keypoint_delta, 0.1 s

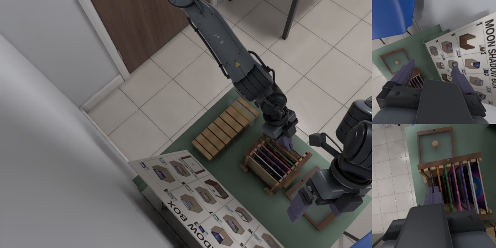R 217 932 286, 34 87 -36, -73 0 -68, 3. L 202 689 64, -24 89 -39, -94 -31 -12, 94. Base. Camera 1039, -10 93 37, 99 10 0

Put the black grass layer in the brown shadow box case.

R500500500510499510490499490 B500500500
